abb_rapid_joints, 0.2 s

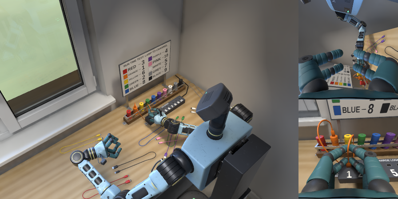R joints 10 13 -42 103 -46 -50 155, 574 -71 84, 98 0 -22, 0 -100 -3, 0, tips 19 -3 132, 19 7 132, -19 9 131, -19 -7 131. L joints 17 43 6 85 139 -113 -60, 383 276 259, -28 -96 1, -17 4 -98, 19, tips 19 18 109, 19 -18 109, -19 -18 109, -19 18 109. Torso joints 678. Base. Camera -286 624 1294, 56 -44 -70, -64 -77 -2
T_ROB_R: MoveAbsJ [9.7,13.1,-42.1,102.8,-46.4,-49.9,155.4], vmax, fine, tool0;
T_ROB_R: g_MoveTo 0.0;
T_ROB_R: Set_thumb [18.6,-3.3,131.5];
T_ROB_R: Set_index [18.6,7.0,132.5];
T_ROB_R: Set_middle [-18.6,8.8,130.8];
T_ROB_R: Set_ring [-18.6,-7.4,131.0];
T_ROB_L: MoveAbsJ [17.4,43.1,6.2,85.1,138.6,-113.5,-60.2], vmax, fine, tool0;
T_ROB_L: g_MoveTo 19.4;
T_ROB_L: Set_thumb [18.6,17.8,109.0];
T_ROB_L: Set_index [18.6,-17.9,109.1];
T_ROB_L: Set_middle [-18.6,-18.1,108.9];
T_ROB_L: Set_ring [-18.6,18.2,108.9];
Set_torso [677.5];
Set_base [0.0,0.0,0.0];

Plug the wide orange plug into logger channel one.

T_ROB_R: MoveAbsJ [9.7,13.1,-42.1,102.8,-45.8,-50.2,155.1], vmax, fine, tool0;
T_ROB_R: Set_thumb [18.6,9.5,124.5];
T_ROB_R: Set_index [18.6,-13.4,121.8];
T_ROB_R: Set_middle [-18.6,-7.0,123.0];
T_ROB_R: Set_ring [-18.6,9.5,122.3];
T_ROB_L: MoveAbsJ [17.7,43.0,6.1,84.9,138.5,-113.5,-60.1], vmax, fine, tool0;
T_ROB_L: g_MoveTo 19.5;
T_ROB_L: Set_thumb [18.6,17.7,108.8];
T_ROB_L: Set_index [18.6,-17.9,109.0];
T_ROB_L: Set_middle [-18.6,-17.6,108.8];
T_ROB_L: Set_ring [-18.6,17.4,108.9];
Set_base [0.1,0.1,0.0];
